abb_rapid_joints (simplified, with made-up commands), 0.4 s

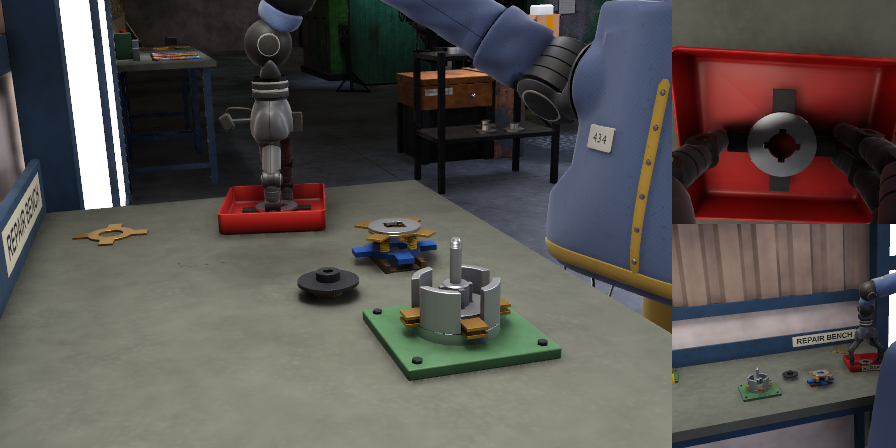R joints 138 44 -131 120 -70 26 -84, 654 -292 25, 0 -1 -100, -46 -89 1, 110, tips 0 -70 176, 15 63 178, -15 64 178. Torso joints 466. Base. Camera 1172 902 347, -45 -85 -27, -88 48 -4
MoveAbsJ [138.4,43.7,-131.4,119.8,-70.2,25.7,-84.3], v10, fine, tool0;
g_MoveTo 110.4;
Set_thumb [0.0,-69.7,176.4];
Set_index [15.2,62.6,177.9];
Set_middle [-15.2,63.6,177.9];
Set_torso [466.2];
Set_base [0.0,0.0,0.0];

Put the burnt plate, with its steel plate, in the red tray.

MoveAbsJ [138.5,44.0,-131.4,119.9,-70.0,25.5,-84.2], v10, fine, tool0;
g_MoveTo 115.8;
Set_thumb [0.0,-73.3,176.3];
Set_index [15.2,66.0,178.0];
Set_middle [-15.2,66.9,177.9];
Set_base [0.0,-0.2,0.0];
